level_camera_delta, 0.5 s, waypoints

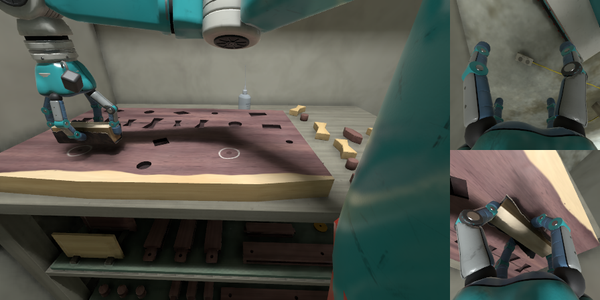R -275 151 340, 0 100 4, -100 0 3, 106, tips 0 -57 122, 22 0 122, 0 63 123, -23 0 123. L -205 661 -406, 0 100 0, 62 0 79, 126, tips 0 73 123, 73 0 123, 0 -73 123, -73 0 123. Base. Head -52 30. Camera 1039, 0 50 86, 100 0 0

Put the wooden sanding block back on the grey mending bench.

R665489569499501499485t500538494i465501475m500449494r537501474 L500500500 B500500500
